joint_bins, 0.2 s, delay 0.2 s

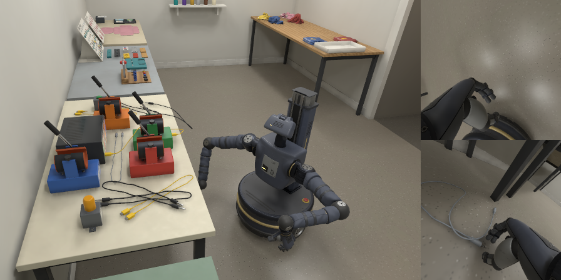R joints 54 63 -114 88 -153 65 -23, 378 -530 25, 11 -6 -99, 5 -100 7, 26, tips 15 26 124, 24 67 125, 6 68 126, -10 40 66, -21 39 60. L joints 99 70 -99 96 -78 103 -66, 440 371 378, -24 -63 -74, 14 -78 62, 28, tips 15 -26 124, 24 -69 125, 7 -68 125, -10 -40 66, -22 -39 59. Torso joints 74. Base. Camera 1494 999 1711, -56 -65 -52, -77 64 4

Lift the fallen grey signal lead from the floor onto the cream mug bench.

126 126 128 125 127 126 129 70 128 128 128 128 128 128 128 128 128 128 128 128 128 128 128 128 128 128 128 128 128 128 73 128 128 128 128 128 128 128 128 128 128 128 128 128 128 128 128 128 128 128
